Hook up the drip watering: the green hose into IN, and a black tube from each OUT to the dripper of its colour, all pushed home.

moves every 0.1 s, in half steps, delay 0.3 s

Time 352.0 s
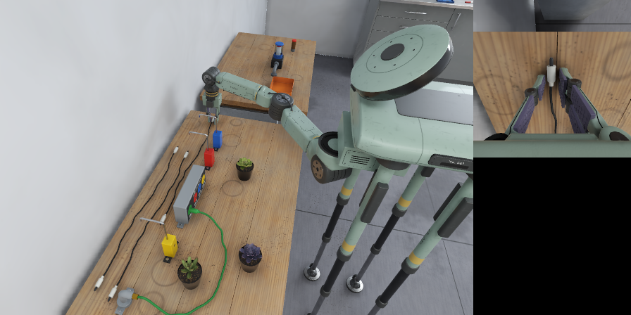C542 R475737581500600500597500477017e551685534

hold
hold
R500496500
R502474494
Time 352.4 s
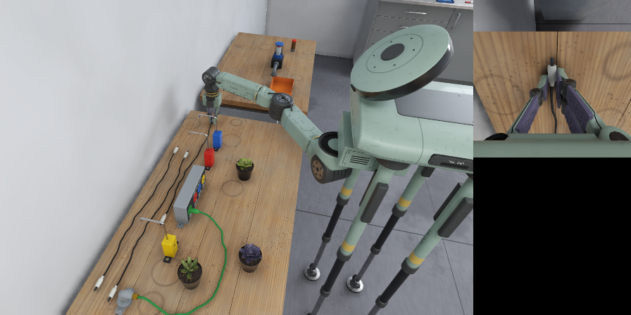C542 R475737581500600500597500477012e551685534

R506446487500496500500
R514418475501492502500
R519404464503488503500
R524398455503484503500
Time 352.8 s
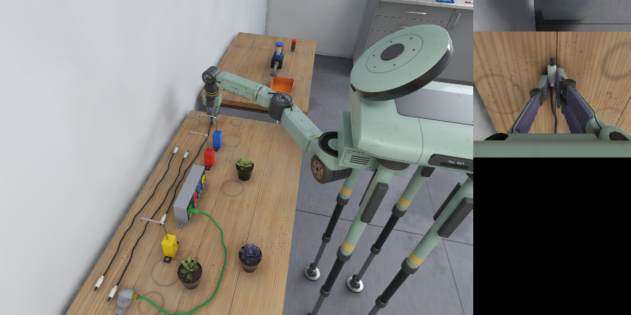C542 R475732580500600500597500478012e552682535

R523400450505482504500
R523406442507482506500
R524414432508482509500
R524426419508482509500
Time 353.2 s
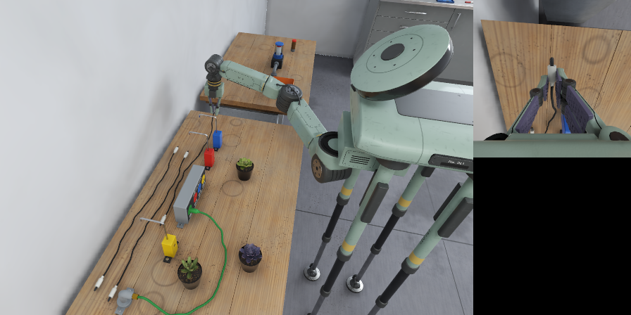C542 R479714573497600504599503487012e563672537

R520438410508482509500
R517450399508480509500e544482500
R516460394508480509500e537488501
R514472389508480509500
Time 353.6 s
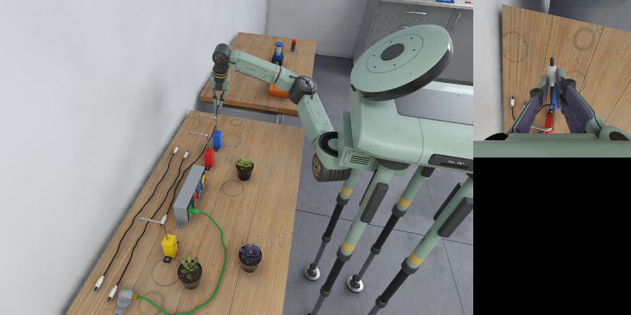C542 R484696558490599510600510500012e575664537

R512480387508480509500
R512488382506478508500
R511490384504478507500
R510492386502478507500
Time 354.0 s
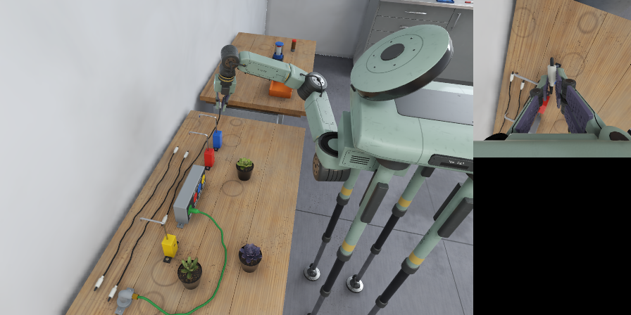C542 R487688532481597516597516517012e582661537

R510494386500478506500
R509494384499478504500e476496497
R508494386498478501500
R509494384496478501500
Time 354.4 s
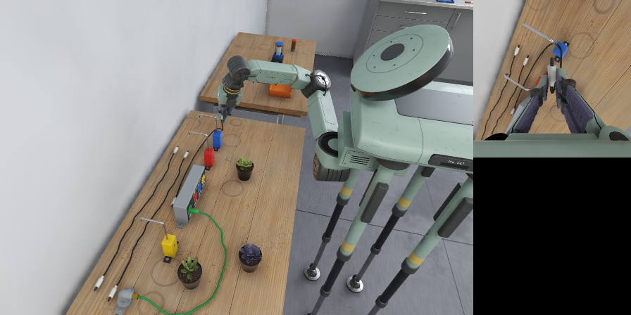C542 R490686508473595516592521533012e583659536

R511492384494478498500
R511492384494476498500
R511494384496476499500
R511494384496476501500
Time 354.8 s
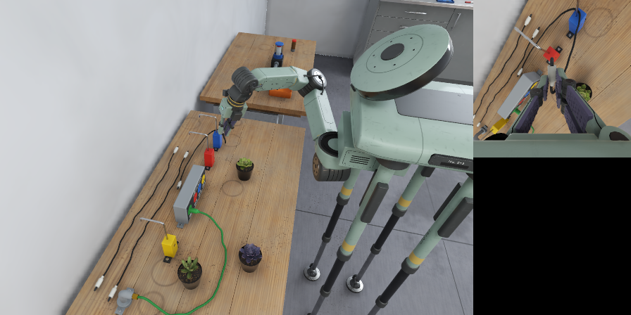C542 R492685487470595511586522545012e575655534

R511492384494478500500e426498476
R513494385494478498500e410512474
R510496386496476499500e417498463
R510494388496478501500e417494455
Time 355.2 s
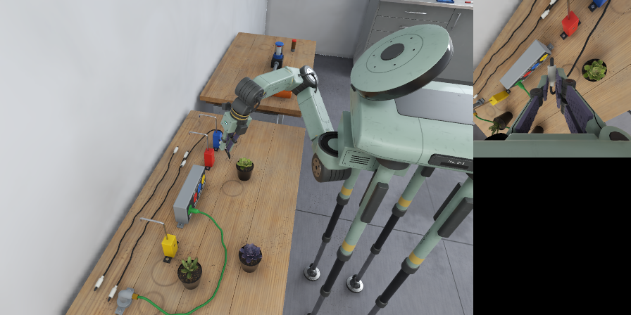C542 R495683459469595503576523560012e563652529

R513492385498478501500e409498446
R510494386499478502500e415492435
R511494384501478502500e410494422
R510496388503480503500e417492415
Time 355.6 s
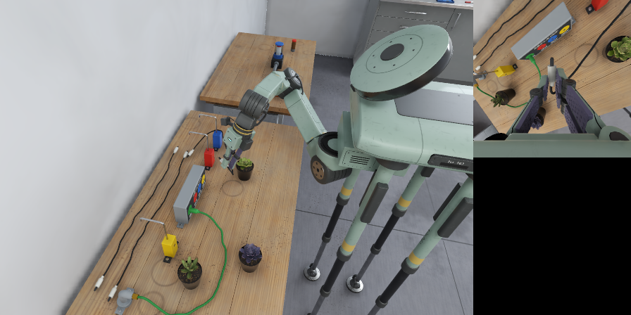C542 R497682438469595497567524570012e544651519

R506502387505482504500e414500402
R498514387509482505500e427494395
R489528395511482505500e433504393
R475546407513482506500e438520400
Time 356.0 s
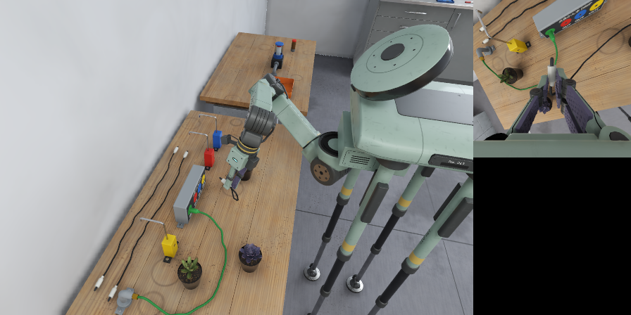C542 R499682414469595494555523580012e526649500

R462568422515482506500e448528416
R451582448515484506500e465526442
R444592471515484506500e473530463
R440596493515484506500e478538483
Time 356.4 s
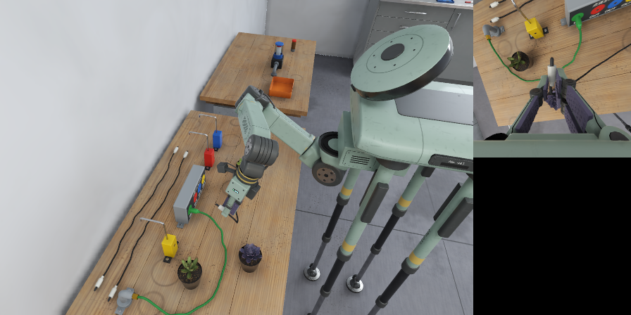C542 R496689392466594499544516589012e513652479

R438596505515486506500
R436596511512486503500
R438594511510486501500
R449580512508488500500
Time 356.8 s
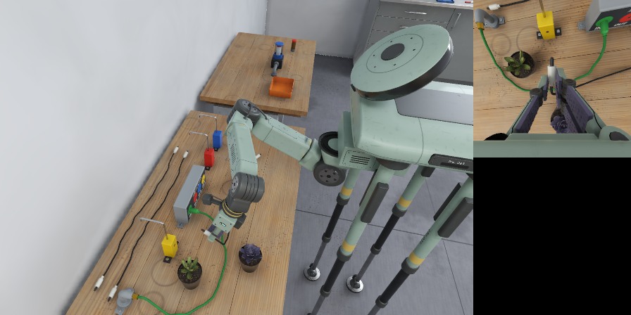C542 R484708386462592506532507594012e508659472

R464556510504492501500
R479530508
R492510506
R499502502500500500500
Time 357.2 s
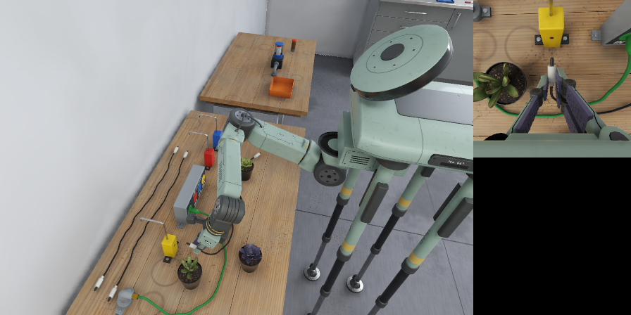C542 R473726388461592509524500597012e505667472

R500500500
R498500501499500498500
R495498503488498490500
R493498504478496483500
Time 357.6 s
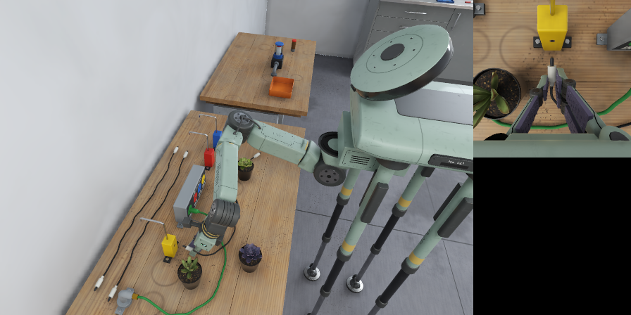C542 R471729389460591509523500597012e505667473

R492498506471496479500
R490498505471496479500
R490496505471496479500
R488496505471494479500
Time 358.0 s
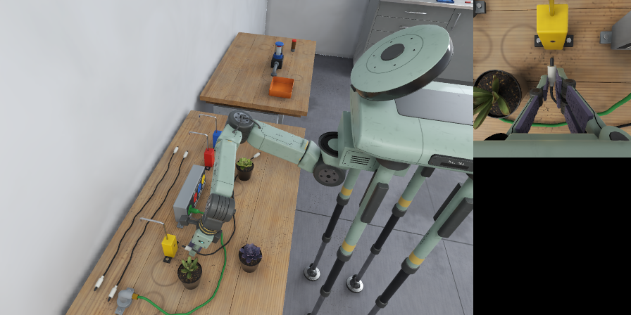C542 R470728389470595496521511597012e505672481

R488496505473494479500
R488494507473496479500
R488496505482498489500
R486498504
